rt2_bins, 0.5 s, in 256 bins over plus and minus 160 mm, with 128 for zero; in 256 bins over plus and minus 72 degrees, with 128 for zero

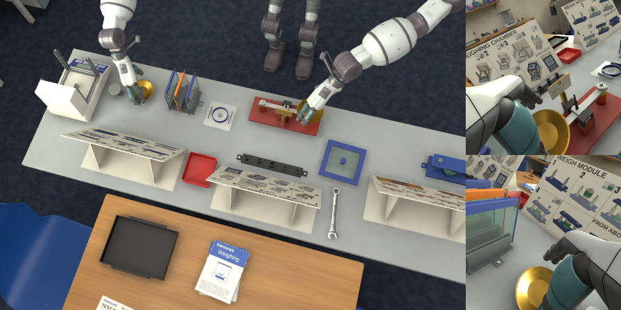R 791 -515 59, -7 19 -98, 94 35 0, 119, tips 21 -14 152, 30 126 155, 6 130 155. L 738 224 147, -6 -20 -98, -95 32 -1, 119, tips 22 14 152, 30 -130 154, 5 -130 154. Base. Camera 1622 269 1933, -32 -15 -94, -28 96 -6

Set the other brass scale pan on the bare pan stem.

0 128 128 107 128 128 128 0 128 128 128 128 128 128 128 128 128 128 128 128 128 128 128 0 128 128 128 128 128 128 128 128 128 128 128 128
